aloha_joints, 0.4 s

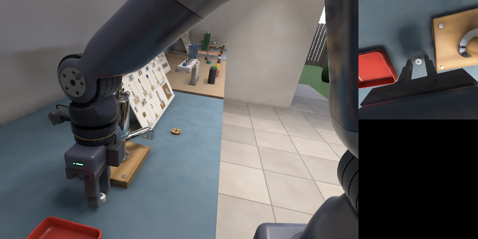R joints 21 37 96 0 48 -11, 454 -151 881, -1 0 -100, -17 -98 0, 33. Torso joints 488. Camera 353 172 1194, -10 -90 -42, -99 6 11
[0.365, 0.641, 1.668, -0.002, 0.837, -0.189, 0.30, 0.488]

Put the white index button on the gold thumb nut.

[0.367, 0.657, 1.672, -0.002, 0.816, -0.190, 0.30, 0.488]
